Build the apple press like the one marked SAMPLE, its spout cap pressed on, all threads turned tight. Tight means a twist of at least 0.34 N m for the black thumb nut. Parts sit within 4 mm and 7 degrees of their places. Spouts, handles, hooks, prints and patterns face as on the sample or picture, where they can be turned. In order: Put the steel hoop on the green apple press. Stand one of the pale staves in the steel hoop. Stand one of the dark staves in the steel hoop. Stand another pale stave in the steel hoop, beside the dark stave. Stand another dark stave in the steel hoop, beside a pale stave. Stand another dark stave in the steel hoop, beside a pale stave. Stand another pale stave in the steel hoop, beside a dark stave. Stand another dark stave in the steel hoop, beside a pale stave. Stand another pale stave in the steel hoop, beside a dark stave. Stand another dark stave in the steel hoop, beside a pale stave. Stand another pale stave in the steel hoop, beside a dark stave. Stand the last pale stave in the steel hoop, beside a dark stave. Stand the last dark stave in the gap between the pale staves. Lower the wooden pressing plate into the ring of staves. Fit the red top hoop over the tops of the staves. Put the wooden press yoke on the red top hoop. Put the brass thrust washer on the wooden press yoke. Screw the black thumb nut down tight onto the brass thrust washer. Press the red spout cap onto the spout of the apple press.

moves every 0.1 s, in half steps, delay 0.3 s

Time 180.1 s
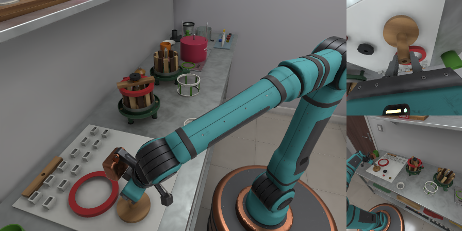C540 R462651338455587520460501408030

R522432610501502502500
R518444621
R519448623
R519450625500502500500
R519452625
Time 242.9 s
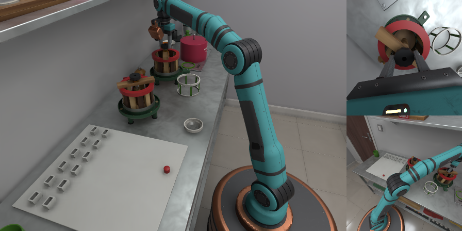C540 R487623551500600500576500435050

R502500499500632498500
R504500498500632498500
R504500497500632498500
R504500499501632497500
R503500498501632497500
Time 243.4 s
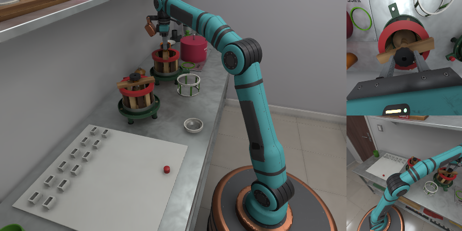C540 R487623551500600500483500402050

R503500497500632497500
R504500498499632497500
R503500497501632498500
R502500498500632498500
R504500498500632498500
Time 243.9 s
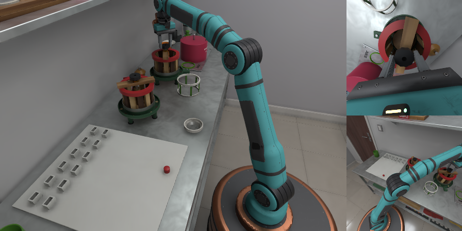C540 R487623551500600500407500465050

R503500497499632498500
R504500498499632498500
R503500498499632498500
R503500497498632499500
R504500497498632499500
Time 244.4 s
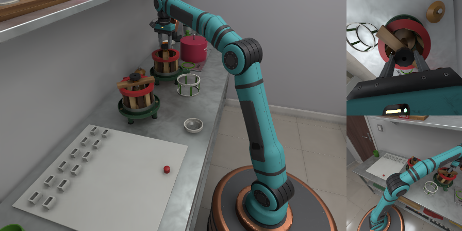C540 R487623551500600500422500562050

R503500497498632499500
R502500498500632500500
R504500497500624500500
R503500497500586500500
R503500498499544498500
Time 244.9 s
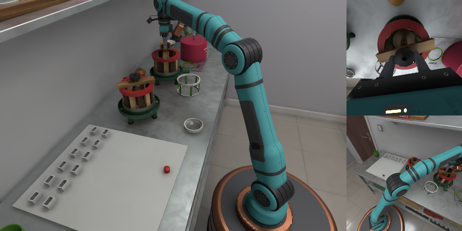C540 R487623551500600500513500599050

hold
hold
hold
R503500497500500500514
hold
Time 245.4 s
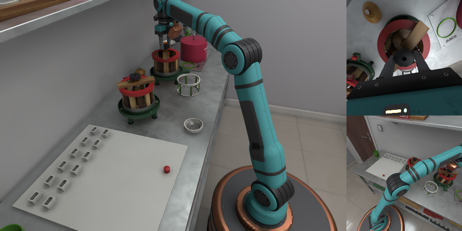C540 R487623551500600500567500575050

hold
hold
R503498500499492499500
R503496500500454500500
R502496499500412500500
R503496498498384501500
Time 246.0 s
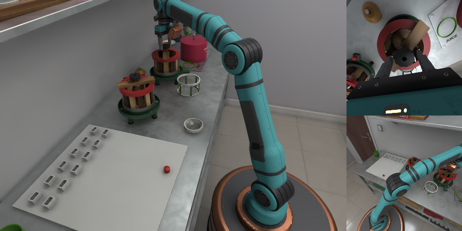C540 R487623551500600500567500575064

R503496496498374501500
R504498499500372500500
R502496498500372500500
R502496498500372500500
R503496499500372500500
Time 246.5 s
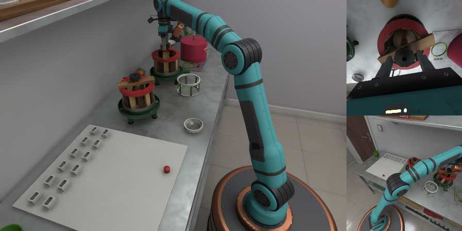C540 R487623551501600499509501600064

R503496499499372502500
R503496497499374501500
R503496498498374501500
R504498498500372500500
R504496499500372502500
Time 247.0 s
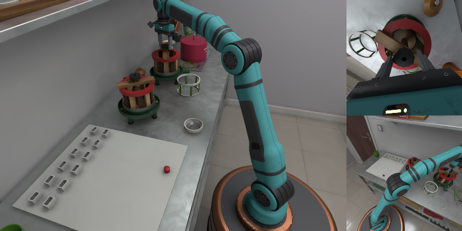C540 R487623551501600500420501560064

R502496498500372502500
R502496498500372502500
R503496499500372500500
R503496499500374500500
R501496499499374501500
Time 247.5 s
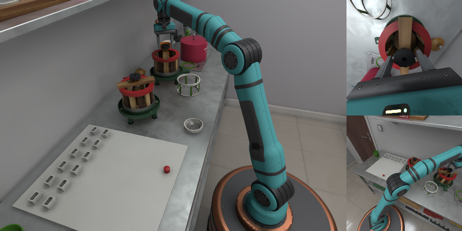C540 R487623551501600500407501464064

R502498499498372501500
R504498498498372501500
R504496499500372500500
R504496498500372500500
R502496498500372500500
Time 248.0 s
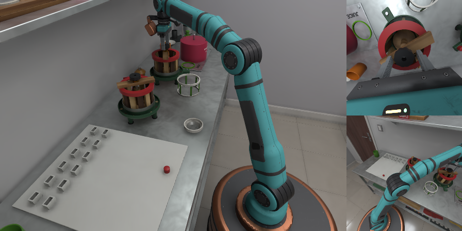C540 R487623551501600500480500402064

R501498498498372499500
R501496498497374500500
R501496499499374501500
R503496498498374501500
R504496499500380500500
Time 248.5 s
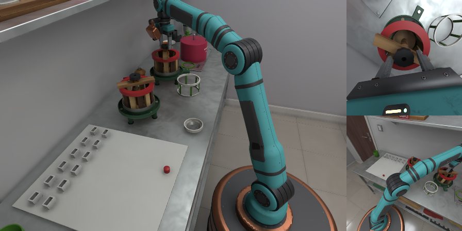C540 R487623551501600500573500432064

R502498500500416500500
hold
R502496498500490500500
hold
hold
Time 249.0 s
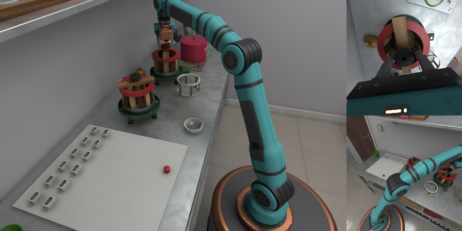C540 R487623551500600500599500517064

R502498498500500500460
R502498498500500500460
R502498498500500500460
R502496498500500500490
R502496498500508500490
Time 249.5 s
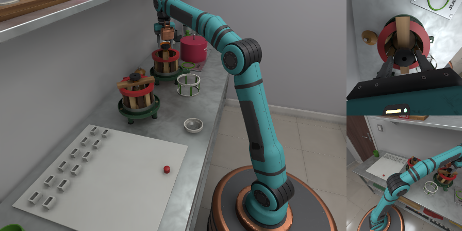C540 R487623551501600500598499522051

R502496498500544500490
R502496498500588500500
R502498498502618500500
R504498498502626500500
R503498497502626500500
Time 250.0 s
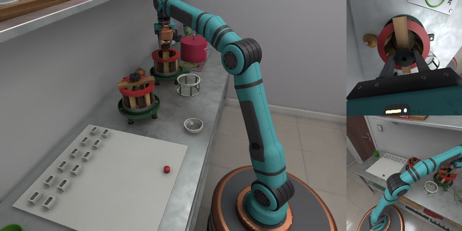C540 R487623551501600500600499506050

R504496498502628499500
R503496498502628499500
R503496497501628499500
R504496498501628498500
R503496499501628498500
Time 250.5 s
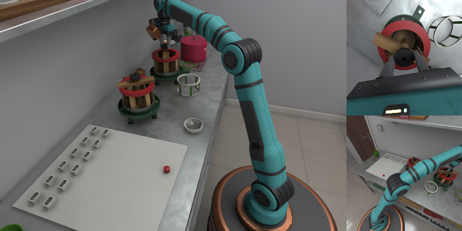C540 R487623551500600499560499420050

R502496498500628498500
R504496498502628498500
R503496497501628498500
R504496498501626497500
R503496497500626497500
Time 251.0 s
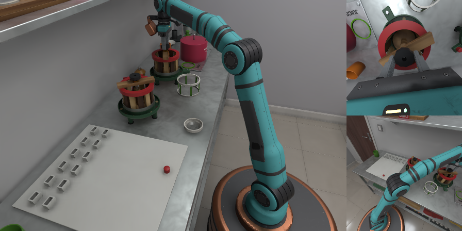C540 R487623551500600500464499407050

R504496498500628497500
R504496497499628497500
R502496499499628498500
R502496498498628498500
R504496498500628498500
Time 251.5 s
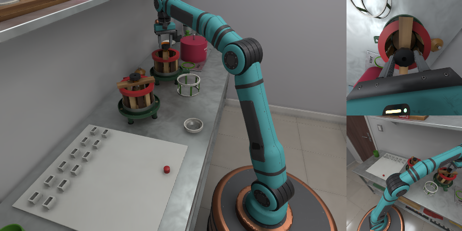C540 R487623551499600500402499481050

R503496497499628498500
R503496498499628498500
R503496497499628498500
R504496498498628499500
R504496497498628499500
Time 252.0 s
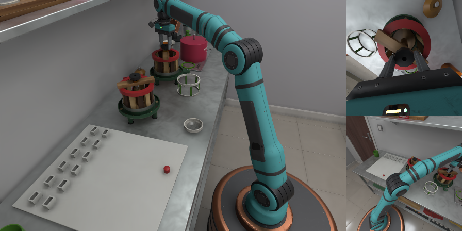C540 R487623551500600501432500573050

R502496499498628500500
R504496498498626500500
R504496497500620500500
R503496497500582500500
R503496498500540500500
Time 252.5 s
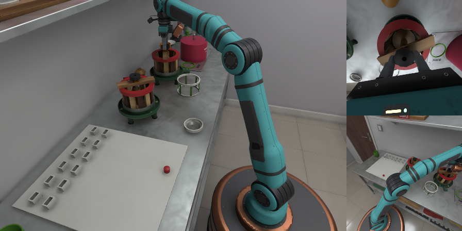C540 R487623551500600500526500597050

hold
hold
hold
R503496497500500500513
hold
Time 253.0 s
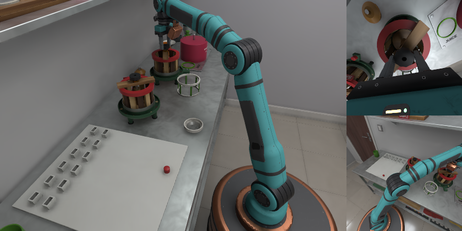C540 R487623551501600500566499575050

hold
hold
R501498499500476500500
R501498499499434501500
R502498499498396501500
R504496500498376501500
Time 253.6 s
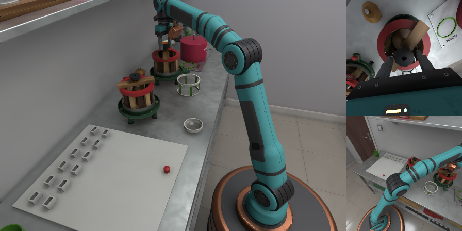C540 R487623551501600500566499575063

R504496498500372500500
R504496497500372500500
R502498498500372500500
R502496498500372500500
R503496499500372500500
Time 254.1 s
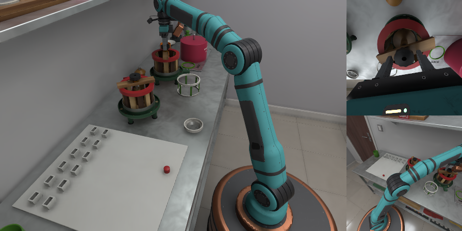C540 R487623551500600499498501600063

R502496497499372502500
R503496497499374501500
R503498498499374503500
R502498499501372502500
R502496500500372502500
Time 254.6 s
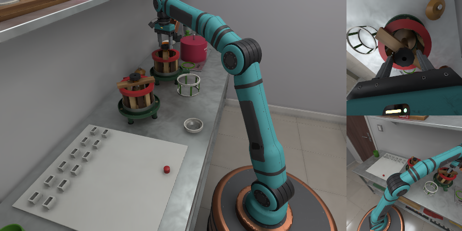C540 R487623551501600500414501551063

R502496498500372500500
R502496499500372500500
R504498497500372500500
R504496498499374502500
R504498499498374501500
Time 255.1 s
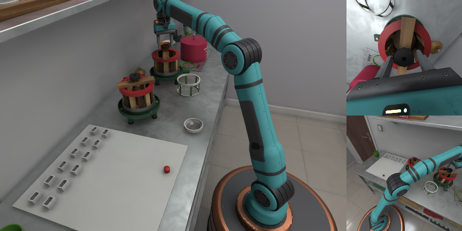C540 R487623551501600500411500455063

R502496499498372501500
R502498499500372500500
R502496498500372500500
R502496498498372500500
R503496499497372501500
